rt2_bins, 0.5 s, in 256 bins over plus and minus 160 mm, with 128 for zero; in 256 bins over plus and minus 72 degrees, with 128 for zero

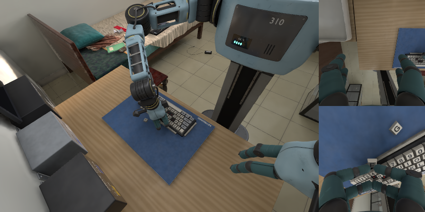R 450 -153 50, -20 15 -97, -59 -81 0, 5, tips 19 -10 109, 19 11 110, -19 6 108, -19 -6 108. L 523 212 296, 0 0 -100, 0 -100 0, 112, tips 19 66 131, 19 -66 131, -19 -66 131, -19 66 131. Base. Camera 682 110 606, -40 -47 -79, -68 73 -9

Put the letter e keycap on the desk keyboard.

0 93 141 125 128 128 172 254 128 128 128 128 128 128 128 128 128 128 128 128 128 128 128 128 128 128 0 128 128 128 128 128 128 128 128 128 128 128 128 128 128 128
